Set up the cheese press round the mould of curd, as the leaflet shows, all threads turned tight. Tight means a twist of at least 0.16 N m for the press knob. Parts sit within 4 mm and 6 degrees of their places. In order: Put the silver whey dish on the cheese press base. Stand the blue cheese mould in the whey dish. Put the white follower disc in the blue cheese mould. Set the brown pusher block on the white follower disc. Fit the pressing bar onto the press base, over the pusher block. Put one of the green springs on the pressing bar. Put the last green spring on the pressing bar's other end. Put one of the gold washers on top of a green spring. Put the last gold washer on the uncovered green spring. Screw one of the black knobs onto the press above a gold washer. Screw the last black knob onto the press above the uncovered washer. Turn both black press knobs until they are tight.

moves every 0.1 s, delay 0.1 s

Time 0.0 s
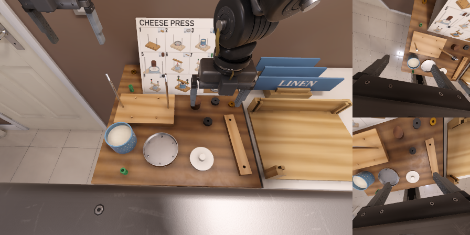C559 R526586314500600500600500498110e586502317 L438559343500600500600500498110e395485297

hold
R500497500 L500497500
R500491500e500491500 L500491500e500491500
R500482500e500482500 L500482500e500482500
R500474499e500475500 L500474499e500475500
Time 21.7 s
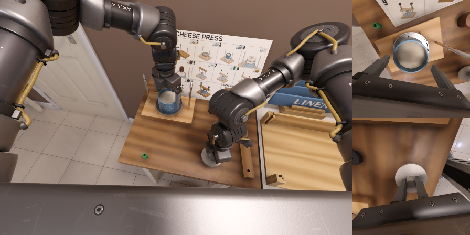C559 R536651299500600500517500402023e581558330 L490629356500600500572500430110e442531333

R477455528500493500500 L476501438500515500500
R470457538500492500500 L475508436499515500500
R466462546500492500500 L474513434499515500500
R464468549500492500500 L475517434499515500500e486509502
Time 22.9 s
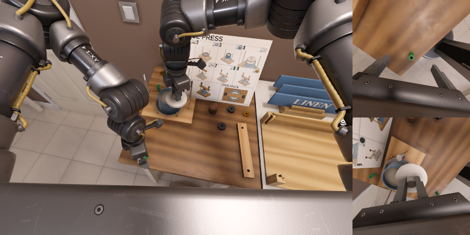C559 R498621350500600499546499411023e554530329 L468643299501600500532500405110e432539334

R480503527501496500500
R488503517501498500500
R495502508
hold
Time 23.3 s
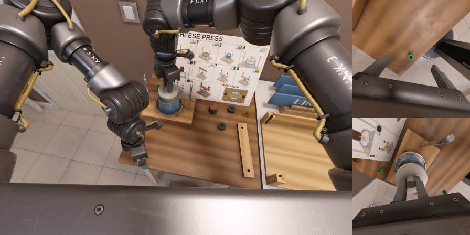C559 R491621359500600500550500414023e541532327 L468643299501600500532500405110e432539334

hold
L500500499
hold
hold
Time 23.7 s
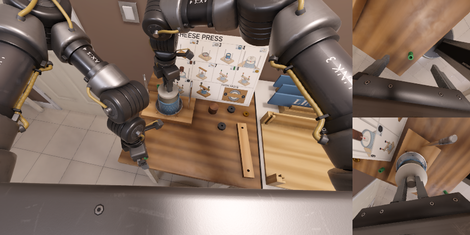C559 R491621360500600500550500414023e540532327 L468643299501600500532500405110e432539334

hold
hold
R501504500 L500505500500500501460
R501508500500499500500 L500511501500500501460
R500512500 L500518501500500501460
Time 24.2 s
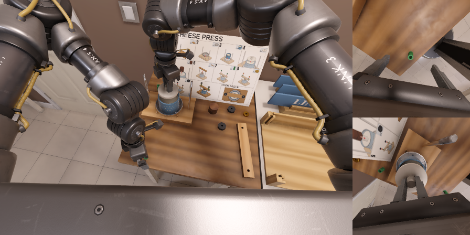C559 R492622360500600500550500414023e540533327 L468644299500600500532500405110e433541335

R500513500 L500522502500500500460
R500515500 L499524501500500500460
R500514500 L499523501500499500461
R500511500 L500518499
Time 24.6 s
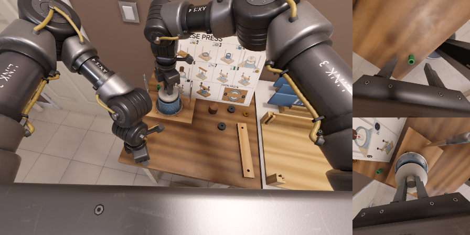C559 R492627360500600500551500414023e540536328 L468651299500600500532500405065e432548335

R500506500 L500512499500500500500
L501506500e496510500
hold
R500500499
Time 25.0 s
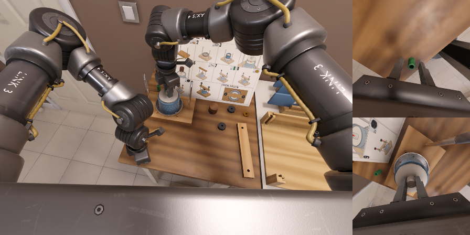C559 R492630360500600500551500414023e539538328 L468657299499600500532500405040e431554335

hold
hold
R500502500 L500499499500500500469
R500504500
R500506500
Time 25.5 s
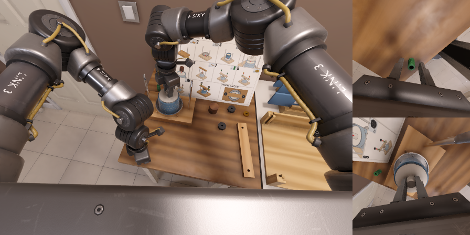C559 R492630360500600500551500414023e540538328 L468656299499600500532500405040e431554335

R500506500
R500506500 L500500500
R500506500
hold
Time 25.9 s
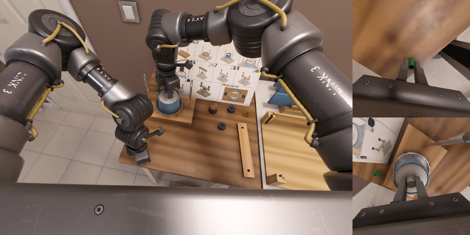C559 R492633360500600500551500414023e539540328 L468656299500600500532500405017e431554335

hold
R500501499500500500537
hold
hold
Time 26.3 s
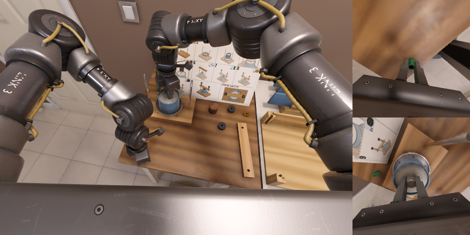C559 R491633360500600500551500414023e539540328 L468656299500600500532500405017e431554335

R500501500
hold
hold
hold
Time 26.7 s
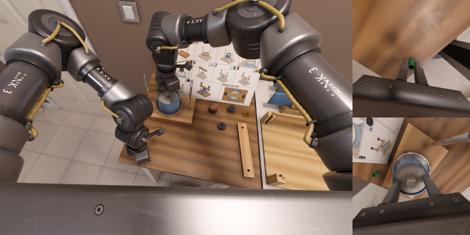C559 R491634360500600500551500414060e539540328 L468656299500600500532500405017e431554335

hold
R500499500
R500492500
R501483501
R502473509
R504467518
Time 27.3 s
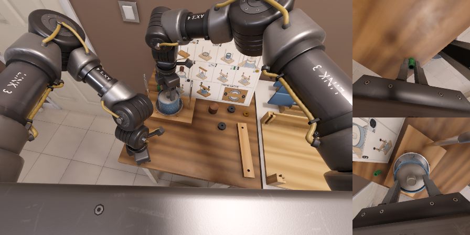C559 R492630360500600500551500414060e539538328 L468656299500600500532500405017e431554335

R511461531
R523459537
R541462531
R556472517
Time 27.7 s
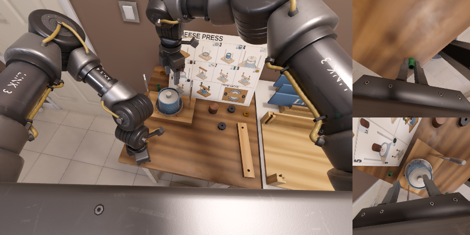C559 R497615372500600500551500414060e538531326 L468656299500600500532500405017e431554335

R567488499
R569503486
R566518477
R560529473
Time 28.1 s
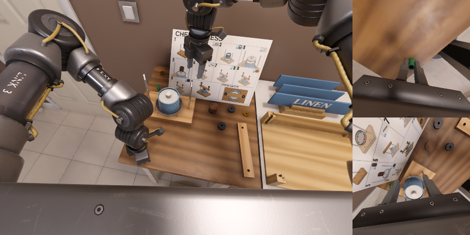C559 R522611371500600500551500414060e559523328 L468656299500600500532500405016e430554335

R552540472
R545547474
R533550480
R521547486
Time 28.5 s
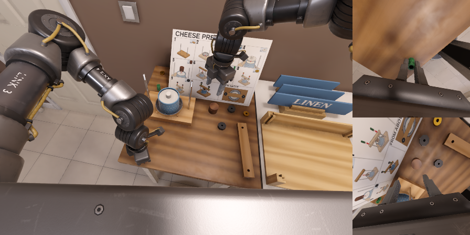C559 R541627361500600500551500414060e584529328 L468656299500600500532500405016e430554335

R510538493
R504528496
R501515499
hold
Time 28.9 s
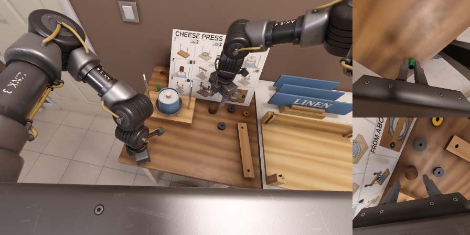C559 R546641358500600500551500414060e589539328 L468656299500600500532500405016e431554335

R500501500
hold
R500500500
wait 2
R500505500500500500503
R500512500
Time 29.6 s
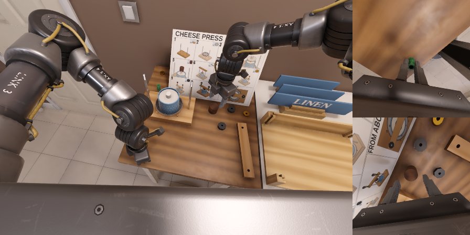C559 R546642358500600500551500414060e589540328 L468656299500600500532500405016e431554335

R499519500
R499523500
R499524500
R500524500
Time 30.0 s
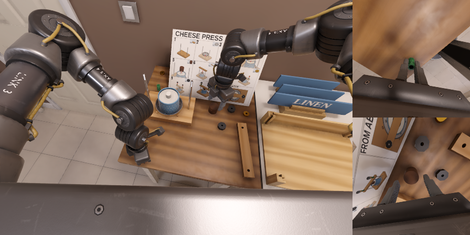C559 R545648358500600500551500414063e588545329 L468656299500600500532500405016e431554335

R500519500
R500513500
R500506500
hold
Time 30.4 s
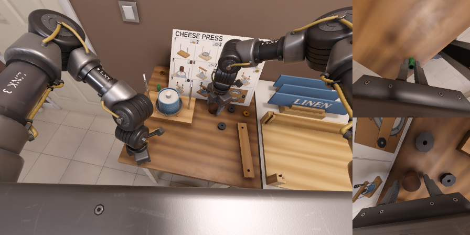C559 R545655358500600500551500414063e587550329 L468656299500600500532500405016e430554335

R500500500
hold
hold
R500500500500500500471
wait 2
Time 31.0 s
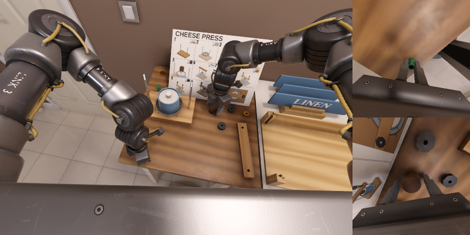C559 R545656358500600500551500414062e587551329 L468656299500600500532500405016e431554335

hold
hold
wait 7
R500493500
R500485501
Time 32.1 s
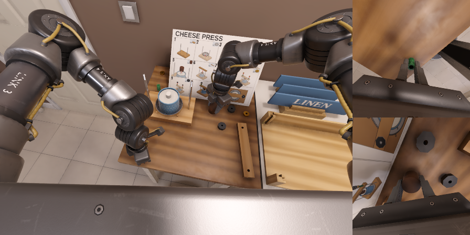C559 R545656358500600500551500414042e587551329 L468656299500600500532500405016e431554335

R499476509e497482500
R498471518e492479501
R494462528e485473502
R489456531
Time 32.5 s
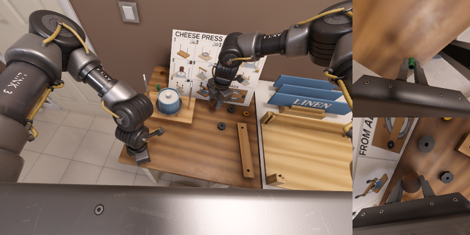C559 R545648362500600500551500414042e586545330 L468656299499600500532500405016e430554335

R478451530
R468453523
R457457514
R450463504
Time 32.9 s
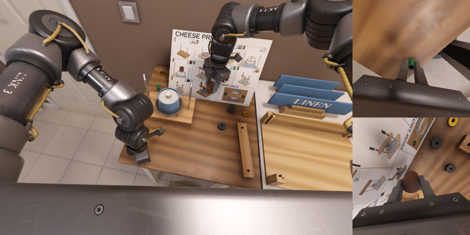C559 R536629373500600500551500414042e571533330 L468656299499600500532500405016e430554335

R444472494
R442478487
R441485481
R442490478
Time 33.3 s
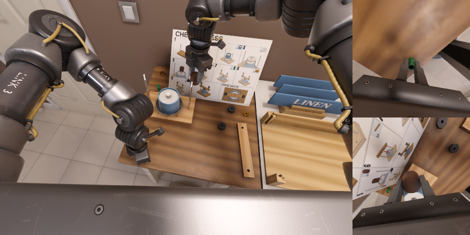C559 R515618371500600500551500414042e555528329 L468656299500600500532500405016e431554335

R449495477
R457497479
R468499483
R478500487
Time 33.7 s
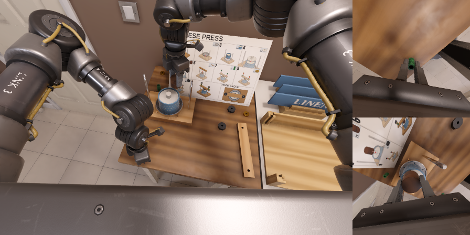C559 R498616363500600500551500414042e545528327 L468656299500600500532500405016e431554335

R489501493
R496500497
hold
hold
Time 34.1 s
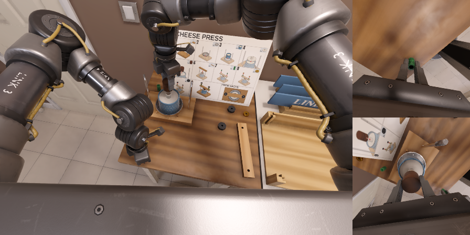C559 R491617360500600500551500414042e540528326 L468656299500600500532500405016e431554335

R500500500
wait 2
R500504500
R501508500
R501512499
R501513499
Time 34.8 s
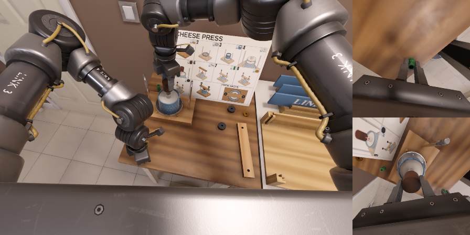C559 R491618360500600500551500414042e540529327 L468656299500600500532500405016e431554335

R500514500
R500514500
R500512500
R500509500
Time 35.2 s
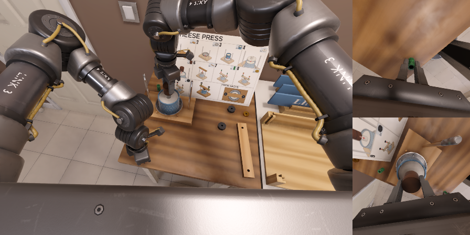C559 R492623360500600500551500414042e540533327 L468656299500600500532500405016e431554335

R500505500
R500503500
hold
R500501500
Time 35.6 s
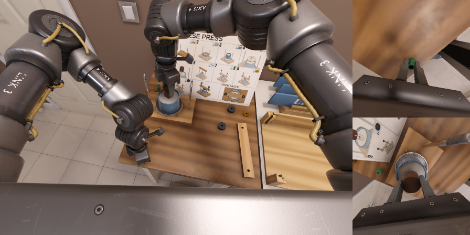C559 R492626360500600500551500414042e540535327 L468656299500600500532500405016e431554335

hold
hold
hold
R500502499
R500505499
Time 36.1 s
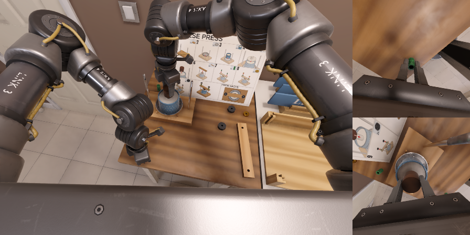C559 R492626360500600500551500414042e540535327 L468656299500600500532500405016e431554335

R500507499
R500508500
R500508500
R500507500
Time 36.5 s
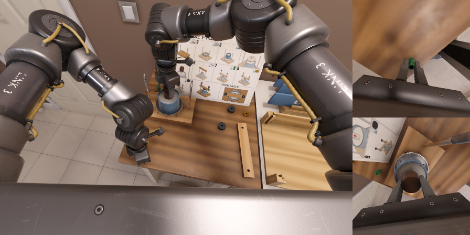C559 R492629360500600500551500414042e540537328 L468656299500600500532500405016e431554335

R500504500
hold
hold
R500501500500500500520
hold
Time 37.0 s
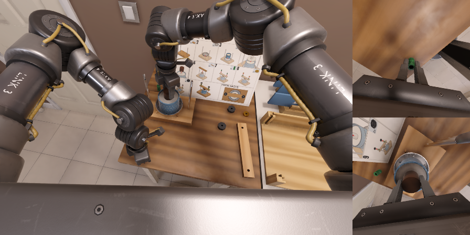C559 R492630360500600500551500414042e539538328 L468656299500600500532500405016e431554335

hold
hold
hold
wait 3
R500496500
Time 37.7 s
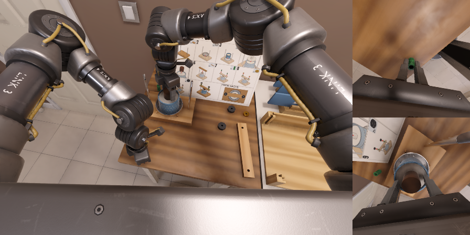C559 R492631360500600500551500414062e539538328 L468656299500600500532500405016e431554335

R500489500
R499480497500503500500
R497473491500507500500
R501474478500518500500
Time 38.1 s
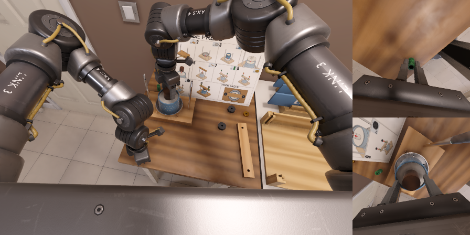C559 R491627360500600500550500414062e540536327 L468656299500600500532500405016e431554335

R510481460500530500500e527482503
R524492449500540500500e541484505
R536501445500542500500e547490505
R546509448499542500500e551502506
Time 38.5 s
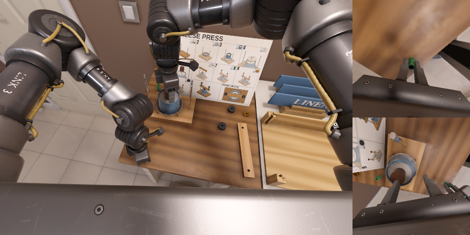C559 R495619347500600501519501402062e549529328 L468656299500600500532500405016e431554335

R551514451499541500500e549501503
R554517455499541500500e548503501
R557518457499541500500e549508499
R558520459499540500500e550515498
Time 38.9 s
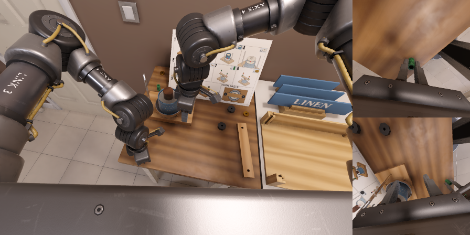C559 R513624328500600501465501406062e568528330 L468657299500600500532500405016e430554335

R560521462499539500500
R561523465499539500500
R562523468499539500500
R562524471499539499500
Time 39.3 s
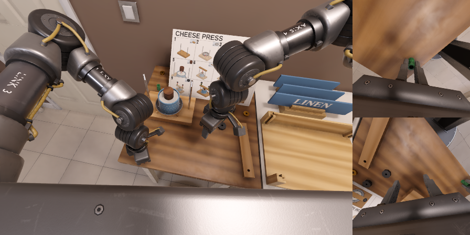C559 R535631314499600500423500436062e588535328 L468656299500600500532500405016e431554335

R562525473500538499500
R559525478500536499500
R551522483500531500500
R542518489500525500500
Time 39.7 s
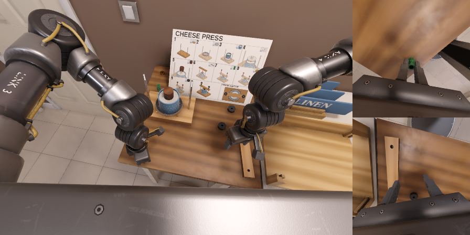C559 R558641304500600500402500481062e610545321 L468656299500600500532500405016e430554335

R531514493500518500500
R520509497500512499500
R509504499
hold
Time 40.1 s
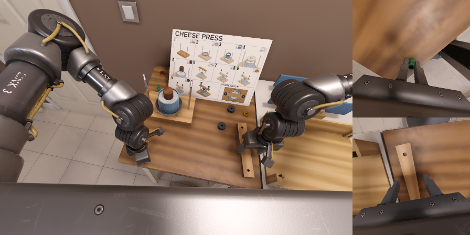C559 R572647301500600500400500509062e625550311 L468656299499600500532500405016e430554335

hold
hold
hold
hold
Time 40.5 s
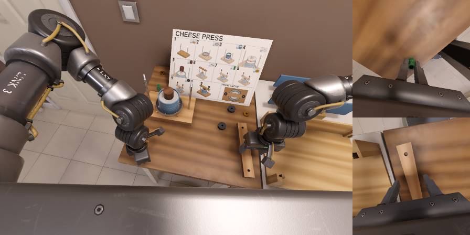C559 R572647300500600500401500510062e626550310 L468656299500600500532500405016e431554335

hold
R499505500500500500497
R500511501
R500517501
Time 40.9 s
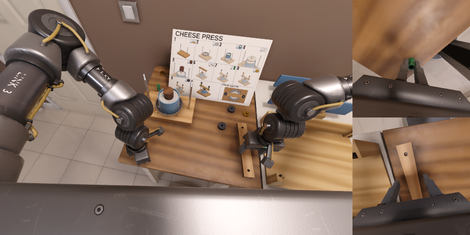C559 R572648300500600500401500510059e625551310 L468656299500600500532500405016e431554335

R500519501500500501500
R500521500
R500520500
R500516500
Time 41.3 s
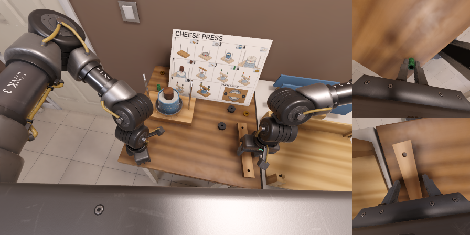C559 R572655301500600500401500510059e626557309 L468656299500600500532500405016e430554335

R499510500
R499505500
hold
hold
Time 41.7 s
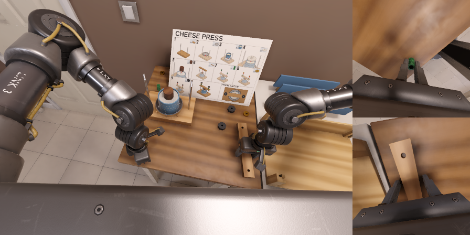C559 R572659301500600500400500510059e626561309 L468656299500600500532500405016e431554335

hold
R500500500500500500471
hold
hold
hold
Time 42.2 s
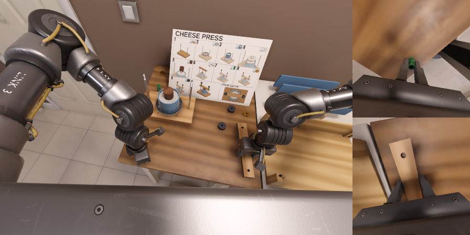C559 R572659301500600500400500510040e626561309 L468656299500600500532500405016e430554335

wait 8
R500492499
R498484499500499500500
R491474496500493500500
R481467494500487500500
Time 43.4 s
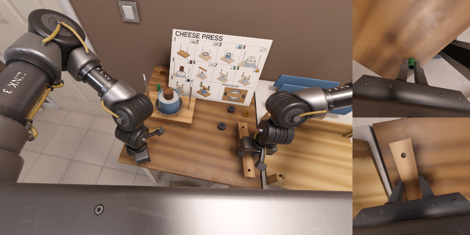C559 R572657301499600500400499510039e626559309 L468656299499600500532500405016e430554335

R470460497500482500500e463465528
R461455504500479500500
R455454512500478499500
R453457517500478500500
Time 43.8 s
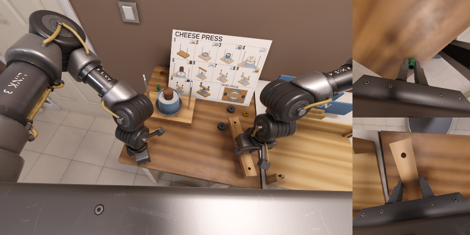C559 R562643300499600500401499489039e614548318 L468657299499600500532500405016e430555335

R452459523500478500500
R453462526500478500500
R452463530500478500500
R452466532500478501500e464469503
